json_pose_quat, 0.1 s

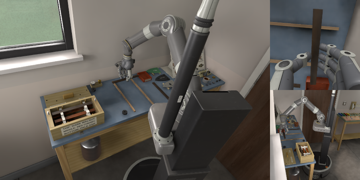R 598 256 72, -3 -1 -100, 91 41 -3, 18, tips 0 -22 176, 30 20 178, 0 20 178, -30 19 178. Base. Camera -500 416 866, 75 -17 -63, -13 -99 11
{"arm": {"position": [0.598, 0.256, 0.072], "rotation": [0.009, -0.543, -0.839, 0.014], "gripper": 0.018, "thumb": [0.000, -0.022, 0.176], "index": [0.030, 0.020, 0.178], "middle": [0.000, 0.020, 0.178], "ring": [-0.030, 0.019, 0.178]}, "base": [0.000, 0.000, 0.000]}

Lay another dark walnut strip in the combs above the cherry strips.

{"arm": {"position": [0.590, 0.263, 0.074], "rotation": [0.013, -0.543, -0.839, 0.022], "gripper": 0.003, "thumb": [0.000, -0.014, 0.173], "index": [0.030, 0.016, 0.177], "middle": [0.000, 0.016, 0.177], "ring": [-0.030, 0.015, 0.176]}}
